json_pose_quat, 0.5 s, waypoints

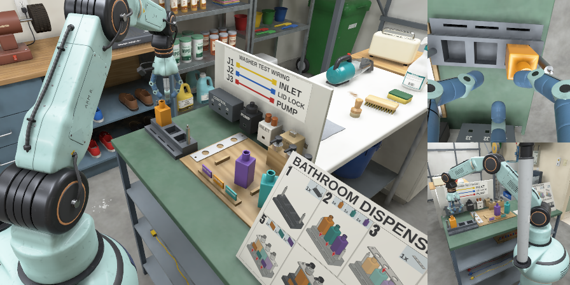R 541 259 168, -2 0 -100, 65 76 -2, 39, tips 0 -28 146, 24 14 146, -23 13 146. Base. Camera -121 -491 679, 63 51 -59, 63 -78 1
{"arm": {"position": [0.541, 0.259, 0.168], "rotation": [0.011, -0.348, -0.937, 0.005], "gripper": 0.039, "thumb": [0.000, -0.028, 0.146], "index": [0.024, 0.014, 0.146], "middle": [-0.023, 0.013, 0.146]}, "base": [0.000, 0.000, 0.000]}

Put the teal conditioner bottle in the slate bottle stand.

{"arm": {"position": [0.510, 0.066, 0.176], "rotation": [0.006, -0.542, -0.840, 0.006], "index": [0.025, 0.013, 0.146], "middle": [-0.024, 0.013, 0.146]}}
